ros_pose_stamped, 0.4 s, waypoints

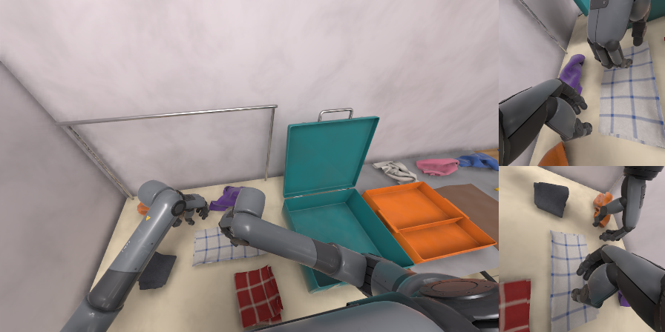R 373 -11 93, -20 -22 -96, 61 74 -29, 28, tips 17 24 123, 26 69 124, 6 69 125, -15 69 121. L 467 129 88, -12 13 -98, -59 79 18, 27, tips 17 -25 124, 25 -69 125, 6 -69 125, -15 -69 121. Base. Head -10 45. Camera 130 -14 682, 70 -12 -71, -17 -98 0
right_pose: {position: {x: 0.3730, y: -0.0110, z: 0.0929}, orientation: {x: -0.335, y: -0.930, z: 0.137, w: 0.057}}
right_gripper: {position: 0.0277}
right_thumb: {thumb_x: 0.0169, thumb_y: 0.0245, thumb_z: 0.1234}
right_index: {index_x: 0.0255, index_y: 0.0687, index_z: 0.1245}
right_middle: {middle_x: 0.0056, middle_y: 0.0688, middle_z: 0.1245}
right_ring: {ring_x: -0.0145, ring_y: 0.0690, ring_z: 0.1212}
left_pose: {position: {x: 0.4674, y: 0.1287, z: 0.0885}, orientation: {x: 0.317, y: -0.944, z: -0.083, w: 0.035}}
left_gripper: {position: 0.0273}
left_thumb: {thumb_x: 0.0165, thumb_y: -0.0248, thumb_z: 0.1235}
left_index: {index_x: 0.0255, index_y: -0.0686, index_z: 0.1249}
left_middle: {middle_x: 0.0056, middle_y: -0.0686, middle_z: 0.1248}
left_ring: {ring_x: -0.0146, ring_y: -0.0691, ring_z: 0.1211}
base: {forward: 0.0000, left: 0.0000, turn_left: 0.000}
head: {pan: -0.174, tilt: 0.786}

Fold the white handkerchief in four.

right_pose: {position: {x: 0.3608, y: 0.0320, z: 0.0853}, orientation: {x: -0.112, y: -0.985, z: 0.128, w: 0.015}}
right_gripper: {position: 0.0269}
right_thumb: {thumb_x: 0.0170, thumb_y: 0.0242, thumb_z: 0.1235}
right_index: {index_x: 0.0254, index_y: 0.0688, index_z: 0.1245}
right_ring: {ring_x: -0.0145, ring_y: 0.0691, ring_z: 0.1212}
left_pose: {position: {x: 0.4604, y: 0.1360, z: 0.0770}, orientation: {x: 0.078, y: -0.995, z: -0.068, w: 0.005}}
left_thumb: {thumb_x: 0.0166, thumb_y: -0.0246, thumb_z: 0.1236}
left_index: {index_x: 0.0254, index_y: -0.0686, index_z: 0.1248}
left_ring: {ring_x: -0.0145, ring_y: -0.0692, ring_z: 0.1211}
base: {forward: -0.0001, left: 0.0000, turn_left: 0.000}
